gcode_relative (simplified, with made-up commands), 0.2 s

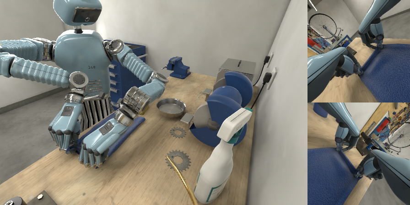R 555 6 19, 0 0 -100, 96 -27 0, 0, tips 18 77 127, 18 95 127, 7 70 80, -9 63 67, -20 61 58. L 629 91 19, 1 0 -100, -47 89 0, 0, tips 17 -77 126, 18 -95 126, 7 -70 80, -9 -62 68, -20 -61 59. Camera 982 199 447, -83 19 -52, 21 98 3

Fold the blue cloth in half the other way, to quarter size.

T1 G91 G1 X-1.2 Y1.7 Z12.4 A0.0 B0.0 C-0.1 S0.3
T1 M100 (ring) -0.9 -0.6 -2.0
T1 M100 (little) -0.9 0.0 -1.2
T2 G91 G1 X-2.3 Y-0.1 Z12.3 A0.0 B0.0 C-0.1 S0.2
T2 M100 (thumb) 0.1 -1.2 0.4
T2 M100 (middle) -0.6 -0.7 -1.0
T2 M100 (ring) -1.0 -0.1 -3.2
T2 M100 (little) -0.3 -0.1 -2.0
